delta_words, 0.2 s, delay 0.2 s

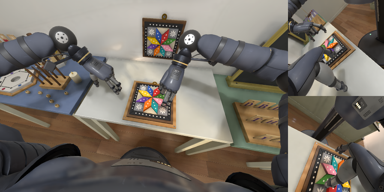R 112 381 263, -9 99 4, -41 0 -91, 95, tips 15 -8 124, 23 102 125, 6 101 125, -10 41 64, -22 40 58. L -170 365 296, 0 100 1, -95 0 32, 95, tips 15 8 124, 24 -102 126, 7 -102 125, -10 -41 66, -22 -40 59. Base. Camera 492, 0 83 56, 100 0 0

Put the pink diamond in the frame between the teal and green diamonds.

R right 64 up 18 near 20 tipnear 2 cw 31 tipright 2 close 1t500500500i500500500m500500500r500499502l500500501 L right 1 up 1 tipaway 0 open 1t500500500i500500500m500500500r500500500l500500500 B500500500
